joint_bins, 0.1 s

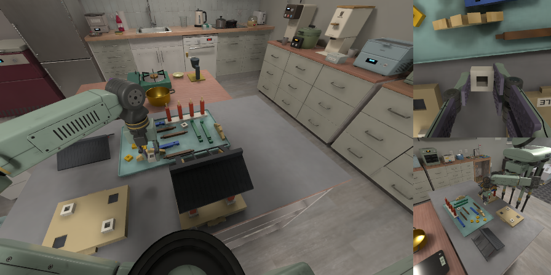R joints -73 109 80 120 68 89 -44, 625 66 904, 1 0 -100, -7 -100 0, 29. Torso joints 598. Base. Camera 234 -24 1331, 68 -21 -70, -30 -95 0

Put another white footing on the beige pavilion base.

114 126 126 132 129 130 135 45 128 128 128 128
